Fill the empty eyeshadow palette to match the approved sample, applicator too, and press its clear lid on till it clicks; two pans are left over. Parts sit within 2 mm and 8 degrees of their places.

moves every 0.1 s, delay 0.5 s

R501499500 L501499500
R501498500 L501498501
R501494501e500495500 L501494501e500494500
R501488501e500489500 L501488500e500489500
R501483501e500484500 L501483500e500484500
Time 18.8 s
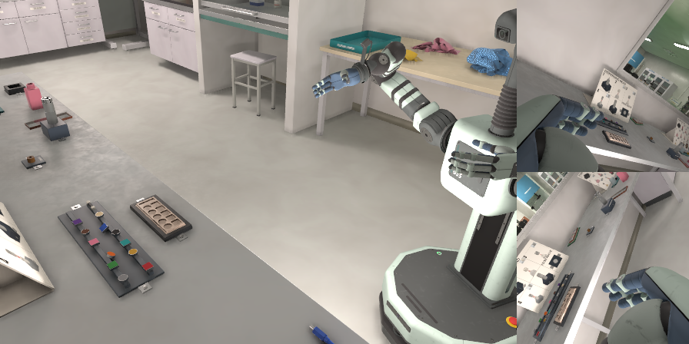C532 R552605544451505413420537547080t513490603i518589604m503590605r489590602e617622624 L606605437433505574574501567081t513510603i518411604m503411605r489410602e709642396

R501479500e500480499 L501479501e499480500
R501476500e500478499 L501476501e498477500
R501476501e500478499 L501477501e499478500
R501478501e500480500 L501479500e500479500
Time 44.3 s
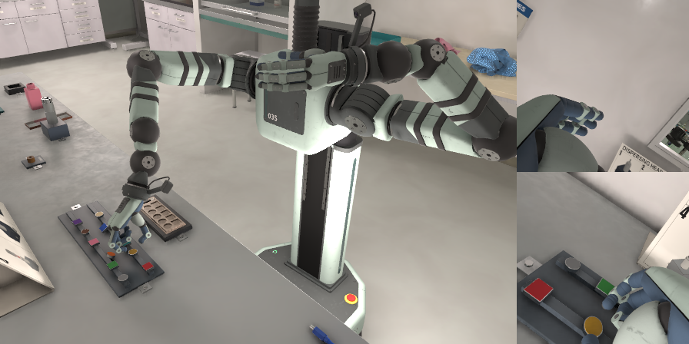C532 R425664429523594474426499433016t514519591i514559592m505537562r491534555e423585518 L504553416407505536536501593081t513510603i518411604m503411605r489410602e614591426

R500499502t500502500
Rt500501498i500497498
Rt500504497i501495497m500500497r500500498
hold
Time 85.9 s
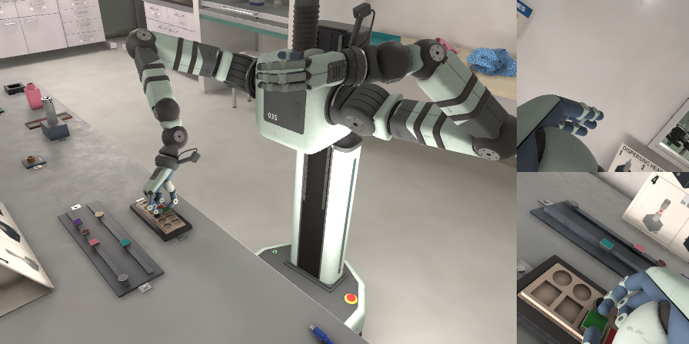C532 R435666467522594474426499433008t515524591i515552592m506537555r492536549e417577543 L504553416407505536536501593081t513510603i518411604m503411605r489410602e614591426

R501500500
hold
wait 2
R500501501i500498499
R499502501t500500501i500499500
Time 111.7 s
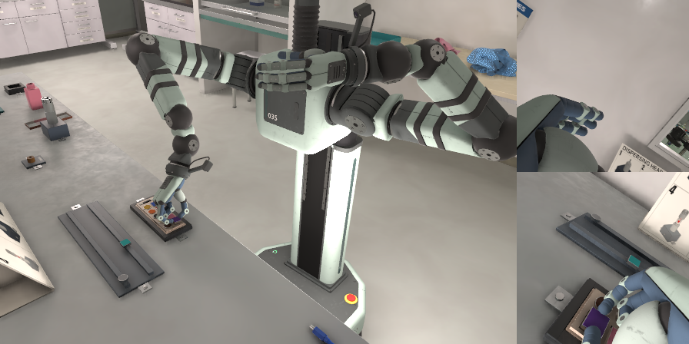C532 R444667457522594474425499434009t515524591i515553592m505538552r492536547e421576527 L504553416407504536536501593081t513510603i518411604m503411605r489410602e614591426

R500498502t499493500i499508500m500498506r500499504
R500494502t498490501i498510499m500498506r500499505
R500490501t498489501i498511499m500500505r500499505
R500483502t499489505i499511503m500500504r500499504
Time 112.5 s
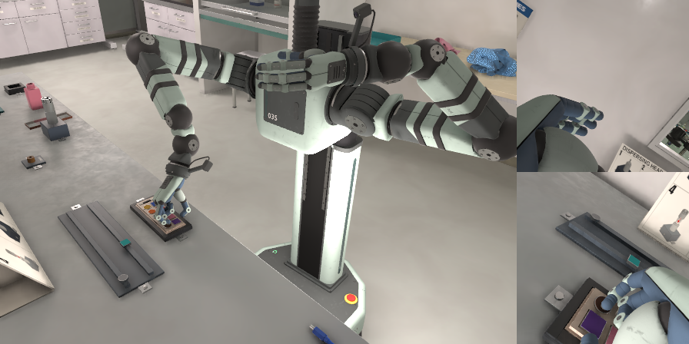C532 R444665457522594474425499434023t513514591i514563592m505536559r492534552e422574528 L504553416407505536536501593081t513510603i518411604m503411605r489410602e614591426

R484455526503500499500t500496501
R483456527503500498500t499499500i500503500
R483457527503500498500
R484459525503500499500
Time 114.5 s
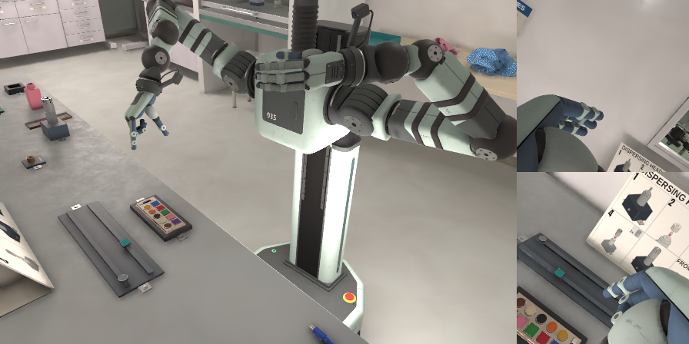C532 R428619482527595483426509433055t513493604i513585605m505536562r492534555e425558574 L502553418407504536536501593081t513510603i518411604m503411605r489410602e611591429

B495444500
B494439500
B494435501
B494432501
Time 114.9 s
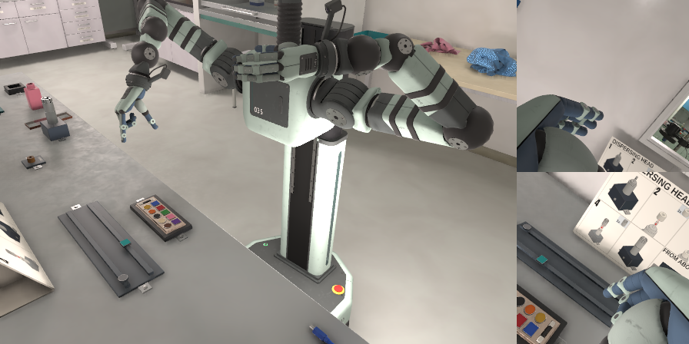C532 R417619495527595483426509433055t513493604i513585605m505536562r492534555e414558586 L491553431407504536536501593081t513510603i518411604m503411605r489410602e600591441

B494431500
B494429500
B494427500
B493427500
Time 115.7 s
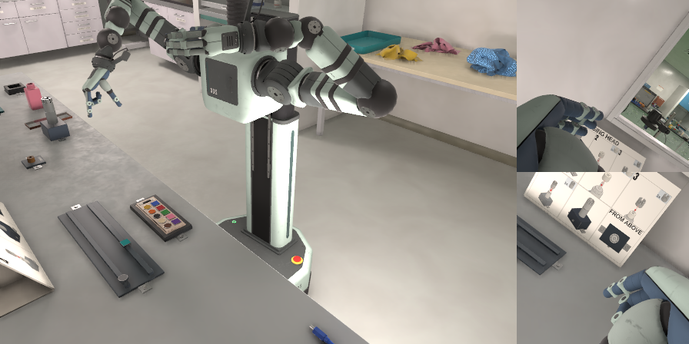C532 R379619536527595483426509433055t513493604i513585605m505536562r492534555e376558628 L453553473407504536536501593081t513510603i518411604m503411605r489410602e563591483

B494439501
B495443500
B496447500
B496453500
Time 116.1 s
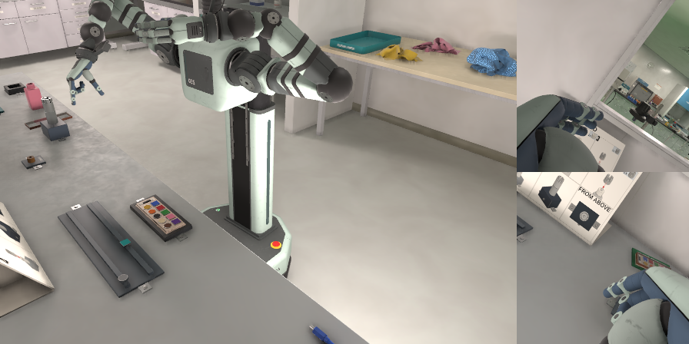C532 R358619560527595483426509433055t513493604i513585605m505536562r492534555e356558651 L433553496407505536536501593081t513510603i518411604m503411605r489410602e543591506

B496460500
B497467500
B498473500
B498480500
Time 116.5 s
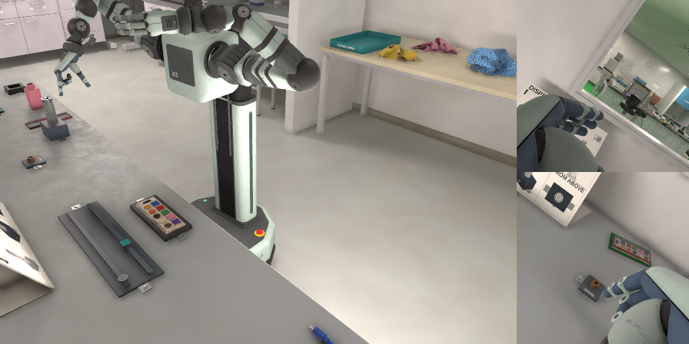C532 R342619578527595483426509433055t513493604i513585605m505536562r492534555e339558669 L416553515407505536536501593081t513510603i518411604m503411605r489410602e526591525

B499488500
hold
hold
hold
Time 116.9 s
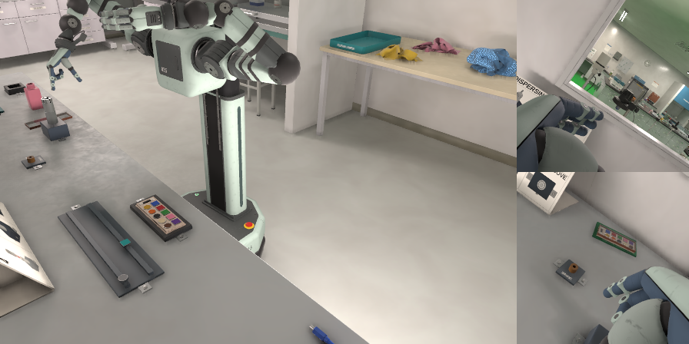C532 R331619590527595483426509433055t513493604i513585605m505536562r492534555e329558680 L406553526407505536536501593081t513510603i518411604m503411605r489410602e516591536

hold
hold
hold
R494500507499505500500t500503500i500496500
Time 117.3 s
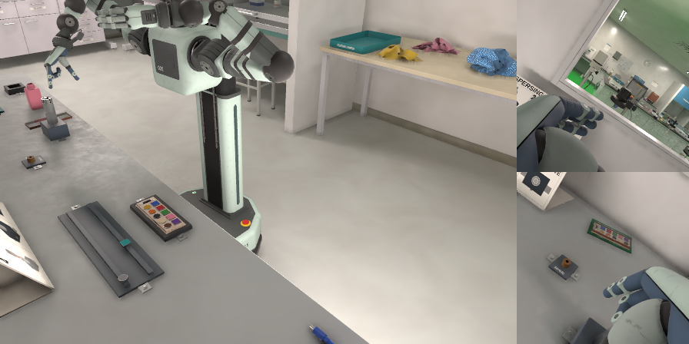C532 R329619592527595483426509433055t513493604i513585605m505536562r492534555e327558683 L404553528407505536536501593081t513510603i518411604m503411605r489410602e514591538

R489499513499510501500t500505499i500495499
R484499518499515502500t500504500i500497500
R480500521498517502500t500512501i500489501m500500499r500500499
R479500522498518501500t500500499i500500499m499500500r500500501
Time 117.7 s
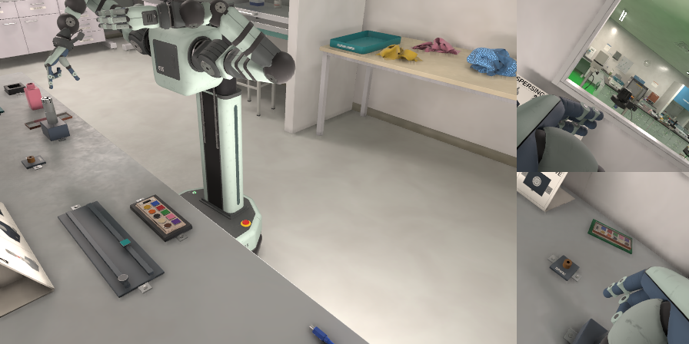C532 R330619592527595483426509433055t513493604i513585605m505536562r492534555e327558683 L404553528407505536536501593081t513510603i518411604m503411605r489410602e514591538

R479499522498519501500t498499498m499500500
R479499522498519502500t499495498m500500501r500500501
R479500522499518502500t500498499
R480500522499518502500
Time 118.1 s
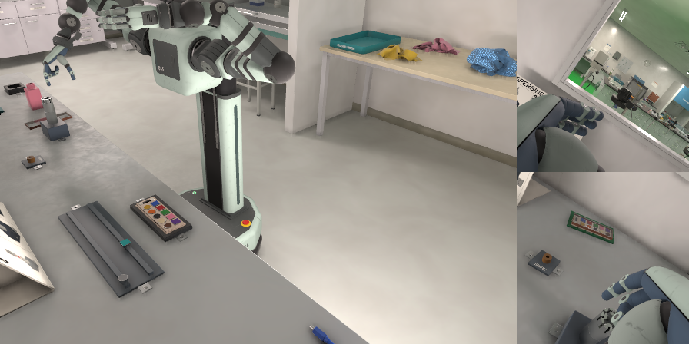C532 R323619598521595476414506449045t513500605i513579605m505536562r492534555e328560688 L404553528407505536536501593081t513510603i518411604m503411605r489410602e514591538

R479500522498519502500
R479499521498519502500
R480500521499518501500
R480502521499518501500
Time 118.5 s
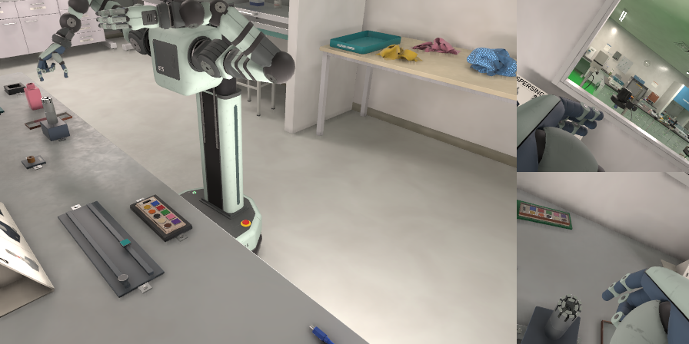C532 R313619607512594469404504474047t512499603i513580604m505536563r492534556e329561692 L404553528407505536536501593081t513510603i518411604m503411605r489410602e514591538

R480504521498519502500e502495499
R481508520498519502500e506488495
R483513518499518502500e507483489
R487519515499518502500e505481481
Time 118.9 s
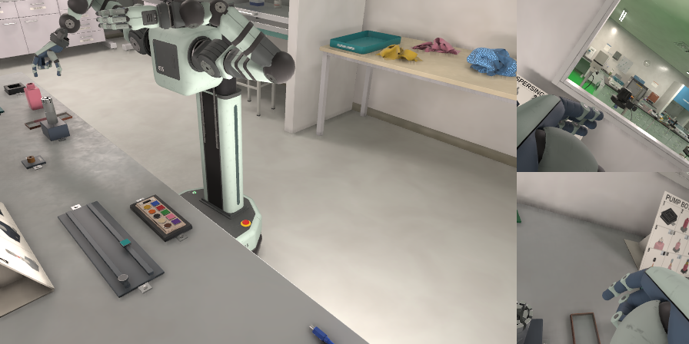C532 R304619615501593464400502501047t513499603i513580604m505536563r492534556e330561694 L404553528407505536536501593081t513510603i518411604m503411605r489410602e514591538

R490523512498518502500e503481472
R493527508498518501500e500484462
R497529505498518501500e498487453
R500530503498519501500e497491446
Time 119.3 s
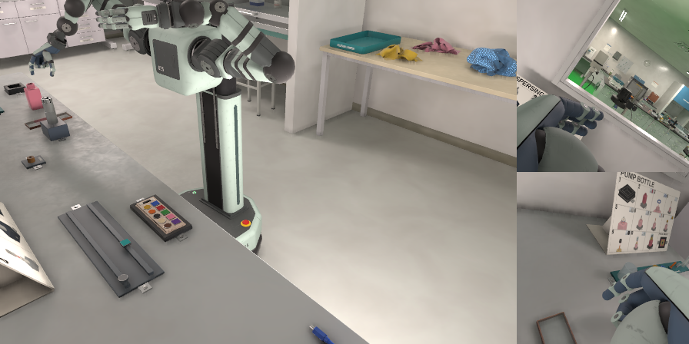C532 R295623624489593464404500528047t513499603i513580604m505536563r492534556e331558692 L404553528407505536536501593081t513510603i518411604m503411605r489410602e514591538

R501530501498518502500e497497442
R501532500499516502500e494508446
R502536501499514501500
R501538501499508500500
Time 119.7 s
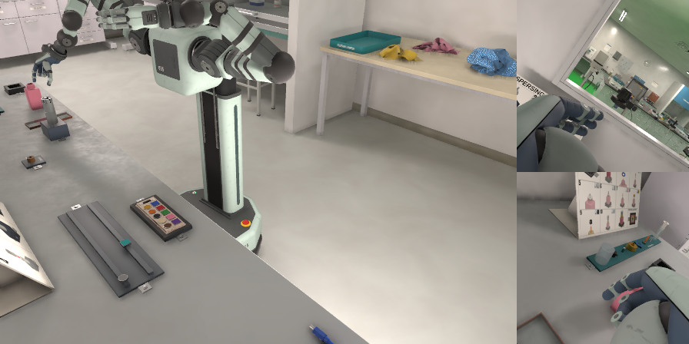C532 R291634627478591465415499553047t513499603i513580604m505536563r492534556e332551677 L404553528407505536536501593081t513510603i518411604m503411605r489410602e514591538

R500537501
R501530502
R501521502
R501511501
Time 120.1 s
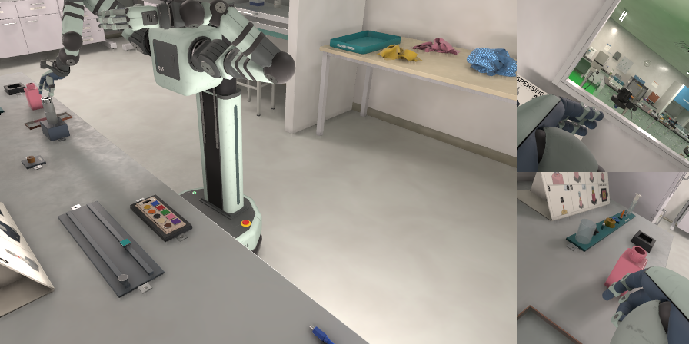C532 R291649627468590470430499572047t513499603i513580604m505536563r492534556e329553655 L404553528407505536536501593081t513510603i518411604m503411605r489410602e514591538

hold
hold
hold
R500504500
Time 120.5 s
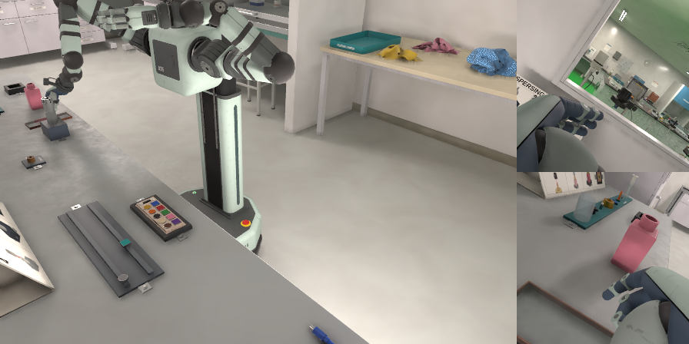C532 R291662627468590471432499573047t513499603i513580604m505536563r492534556e325562646 L404553528407505536536501593081t513510603i518411604m503411605r489410602e514591538

R500509499500498500500
R500510500
R501510501
R501509501
R501507500
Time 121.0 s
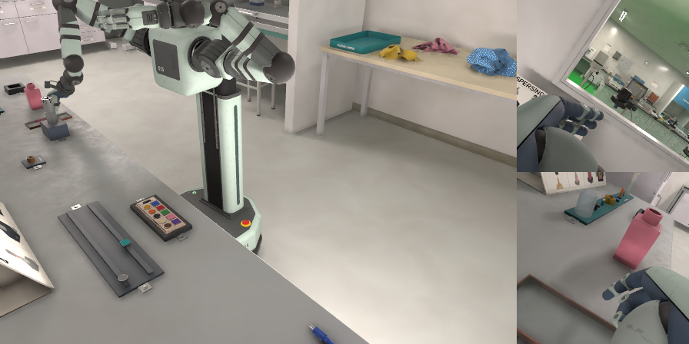C532 R291663627468590471432499573047t513499603i513580604m505536563r492534556e325564645 L404553528407505536536501593081t513510603i518411604m503411605r489410602e514591538

R500504501
R500503501
hold
Rt499500500
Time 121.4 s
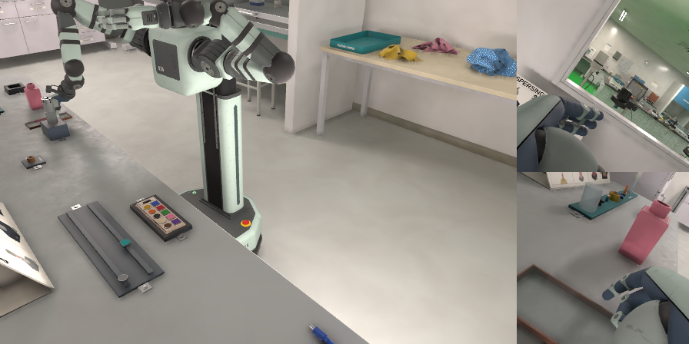C532 R291668627468590470430499572047t513499603i513580604m505536563r492534556e323567643 L404553528407505536536501593081t513510603i518411604m503411605r489410602e514591538

hold
hold
Rt499503496i500496496
Rt499507492i500493492
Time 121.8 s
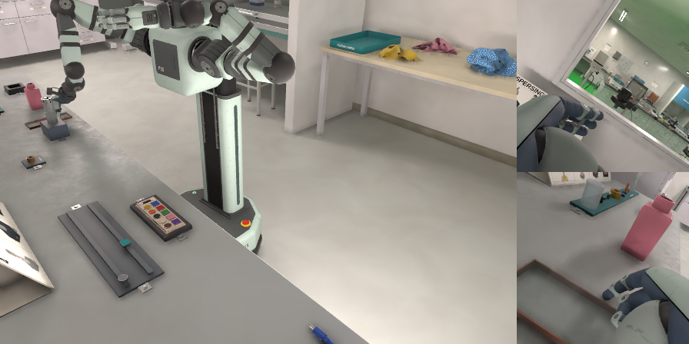C532 R291669627468590470430499572047t513499603i513580604m505536563r492534556e323568643 L404553528407504536536501593081t513510603i518411604m503411605r489410602e514591538

Rt500510489i500491488
Rt500505494i500496494
Rt500502499i500500501
Rt500504503i501494503m500500498r500500499
Rt500509502i501487501m500500497r500500497
Rt501514501i502484498
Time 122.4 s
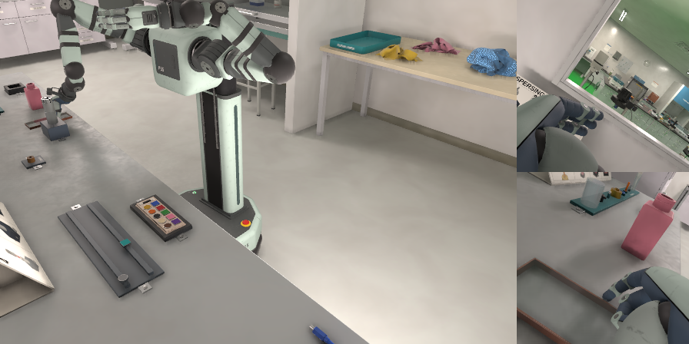C532 R291669627468590470430499572039t513504598i513574598m505536563r492534556e323568643 L404553528407505536536501593081t513510603i518411604m503411605r489410602e514591538

Rt501514499m500500497
Rt501515498m500500497r500500498
Ri501486497r500500498
Rm500500497r500500498
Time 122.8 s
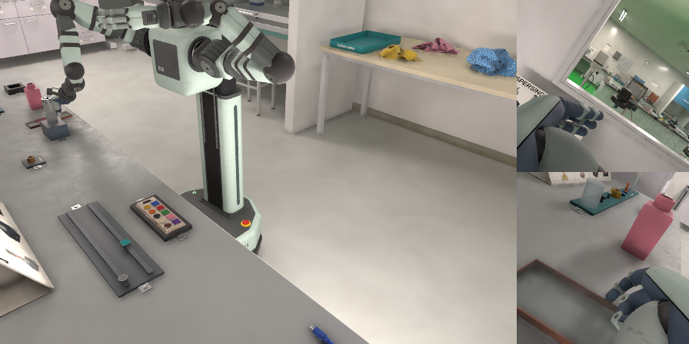C532 R291669627468590470430499572036t513506596i513573596m505537562r492534555e323568643 L404553528407505536536501593081t513510603i518411604m503411605r489410602e514591538

Rr500500498
R500495501
R500488501m500500498r500500498
R501478501
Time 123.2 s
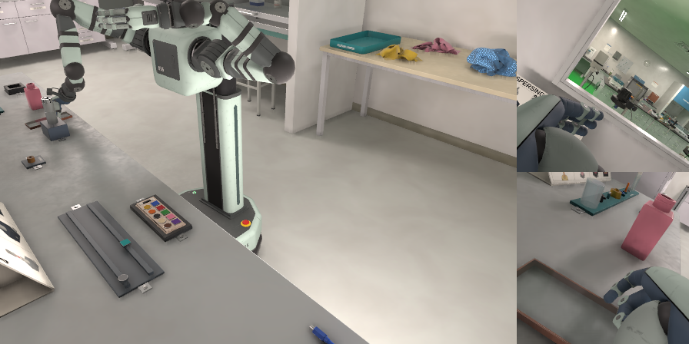C532 R291669627468590470430499572035t513507596i513571597m505537558r492534552e323568643 L404553528407505536536501593081t513510603i518411604m503411605r489410602e514591538

R501468501
R500459501m500501498r500501499e511472524
R500452501
R500449501
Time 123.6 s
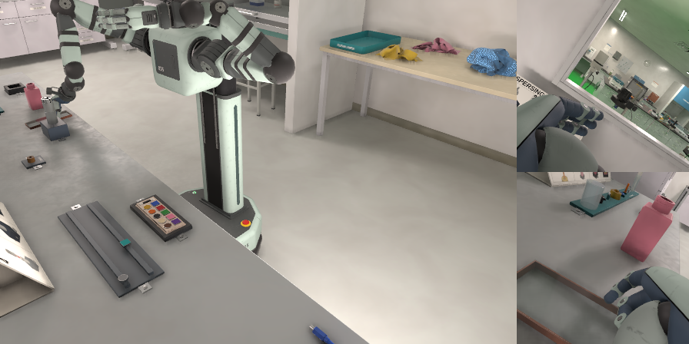C532 R291667627468590470430499572035t513507596i513571597m505537555r492534550e324566644 L404553528407505536536501593081t513510603i518411604m503411605r489410602e514591538

R500447501
R500450501r500501499
R500454501e528474517
R500462501e526478511
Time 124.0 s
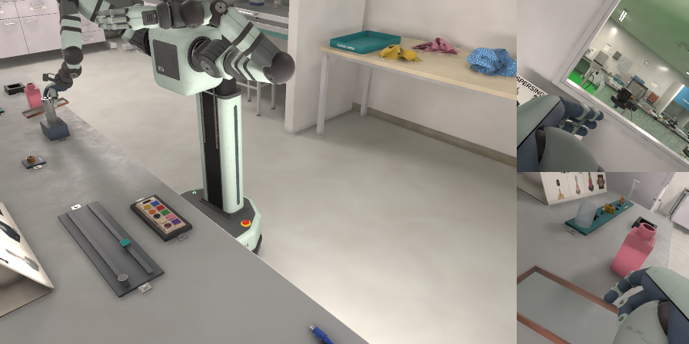C532 R291651627468590470430499572035t513507596i513572597m505537553r492534548e329555653 L404553528407505536536501593081t513510603i518411604m503411605r489410602e514591538

R500471501e518487509
R500481501
hold
R500498501
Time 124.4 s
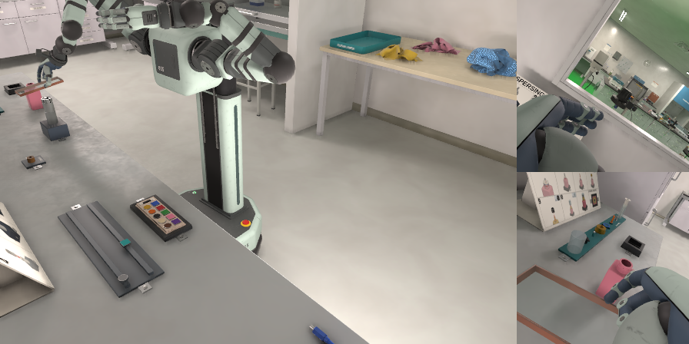C532 R291629627468590470430500572035t513507596i513571597m505538553r492535547e339542664 L404553528407505536536501593081t513510603i518411604m503411605r489410602e514591538

hold
hold
B500502500
B501506500
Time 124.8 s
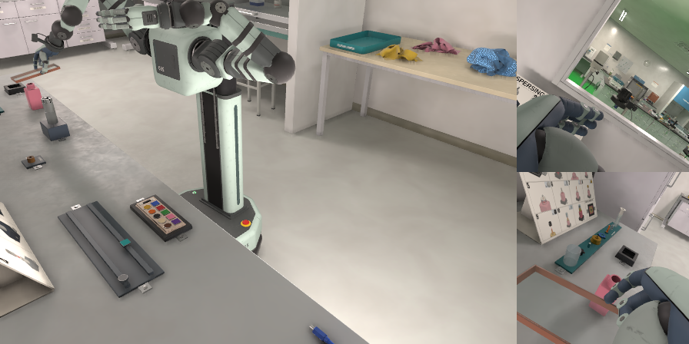C532 R291620627468590470430499572035t513507596i513571597m505538553r492536547e345538667 L404553528407505536536501593081t513510603i518411604m503411605r489410602e514591538

B501513500
B502520500
B502528500
B503534500
B504540500
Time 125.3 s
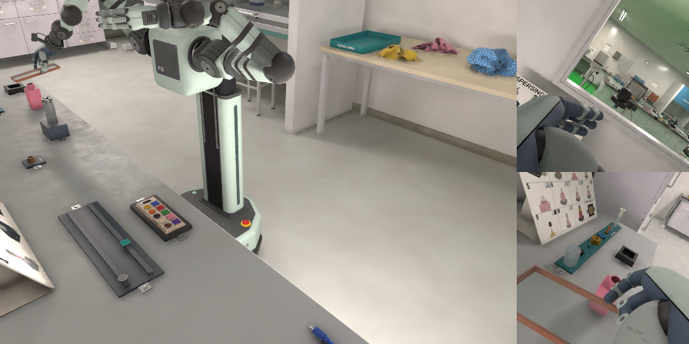C532 R291621627468590470430499572035t513507596i513571597m505538553r492536547e345538666 L404553528407505536536501593081t513510603i518411604m503411605r489410602e514591537

B504545500
B504551500
B505555500
B506559500
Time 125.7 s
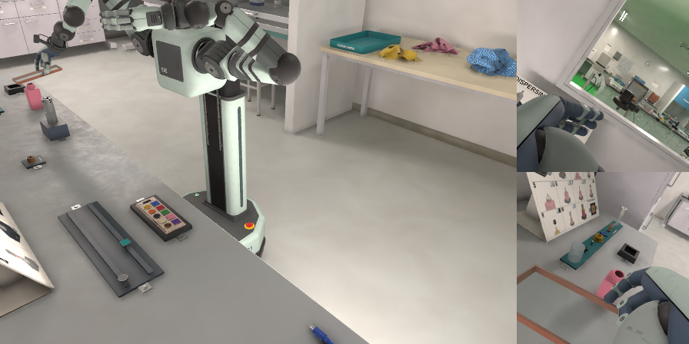C532 R298621620469590470430500572035t513507596i513571597m505538553r492536547e353538658 L410553521407505536536501593081t513510603i518411604m503411605r489410602e522591529

B506563500
B506566500
B506568500
B506569500
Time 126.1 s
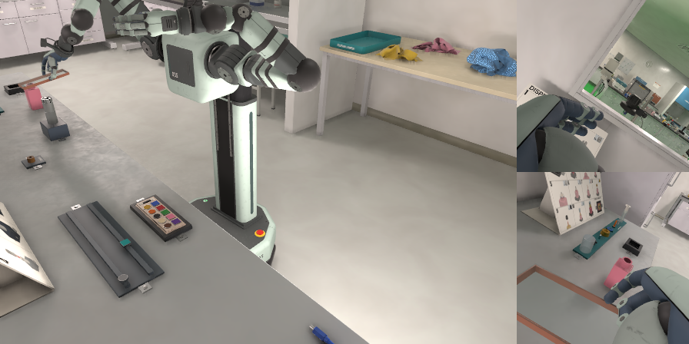C532 R311621605469590470430500572035t513507596i513571597m505538553r492536547e367538642 L424553506407505536536501593081t513510603i518411604m503411605r489410602e536591513

B506570499
B506570499
Rt500514498r500501500 B506570500
B506568500
